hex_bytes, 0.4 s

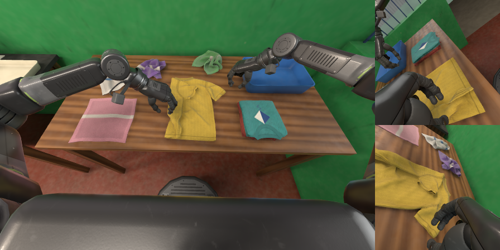R 227 439 471, 0 100 -1, -87 0 50, 24, tips 15 28 123, 24 67 125, 6 67 124, -10 40 65, -22 39 58. L -94 427 315, 0 100 0, -100 0 -2, 27, tips 15 -26 124, 23 -69 125, 6 -69 125, -10 -40 66, -21 -39 59. Base. Camera 565, 0 87 50, 100 0 0

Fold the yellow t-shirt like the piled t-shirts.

75691B8E27FB801869B508017E380E80080080080080D8088017FF80D8007FC80D9044AB8EC800800800B35800800800800800800800800800800800800800800800800800800
